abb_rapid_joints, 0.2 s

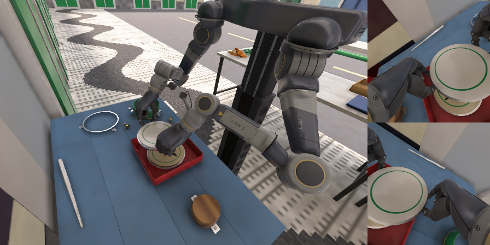R joints 65 30 -91 120 18 -80 40, 430 -116 101, -1 18 -98, 100 4 0, 16, tips 12 26 124, 15 70 125, 6 43 72, -10 40 64, -21 39 58. L joints 46 52 -98 116 22 -77 71, 431 56 100, -1 -18 -98, -100 5 0, 15, tips 13 -26 124, 15 -69 125, 6 -43 72, -10 -40 65, -21 -40 58. Torso joints 648. Base. Camera 633 425 577, -45 -62 -64, -84 54 7
T_ROB_R: MoveAbsJ [65.4,30.1,-90.6,119.9,18.2,-79.9,40.2], vmax, fine, tool0;
T_ROB_R: g_MoveTo 15.5;
T_ROB_R: Set_thumb [12.4,26.4,124.0];
T_ROB_R: Set_index [14.6,70.4,124.8];
T_ROB_R: Set_middle [6.3,43.4,72.2];
T_ROB_R: Set_ring [-9.6,39.9,64.4];
T_ROB_R: Set_little [-21.4,39.0,58.1];
T_ROB_L: MoveAbsJ [45.8,51.8,-97.6,116.4,21.9,-77.0,70.8], vmax, fine, tool0;
T_ROB_L: g_MoveTo 15.5;
T_ROB_L: Set_thumb [13.3,-25.5,124.4];
T_ROB_L: Set_index [14.6,-68.6,124.9];
T_ROB_L: Set_middle [6.4,-43.4,72.2];
T_ROB_L: Set_ring [-9.5,-40.1,64.8];
T_ROB_L: Set_little [-21.2,-39.6,58.2];
Set_torso [648.4];
Set_base [0.0,0.0,0.0];

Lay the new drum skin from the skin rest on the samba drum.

T_ROB_R: MoveAbsJ [66.0,30.1,-90.9,120.0,18.6,-79.6,39.9], vmax, fine, tool0;
T_ROB_R: g_MoveTo 15.1;
T_ROB_R: Set_thumb [15.8,27.1,124.3];
T_ROB_R: Set_index [15.1,69.9,124.8];
T_ROB_R: Set_middle [6.2,43.4,73.1];
T_ROB_R: Set_ring [-9.8,40.2,64.8];
T_ROB_R: Set_little [-20.6,38.9,58.4];
T_ROB_L: MoveAbsJ [45.0,51.7,-97.4,116.3,21.8,-77.1,71.1], vmax, fine, tool0;
T_ROB_L: g_MoveTo 13.7;
T_ROB_L: Set_thumb [16.0,-26.9,124.3];
T_ROB_L: Set_index [15.2,-67.6,124.8];
T_ROB_L: Set_middle [6.4,-43.4,72.1];
T_ROB_L: Set_ring [-9.5,-40.1,64.7];
T_ROB_L: Set_little [-21.0,-39.7,58.2];
Set_base [-1.4,-7.2,-0.1];
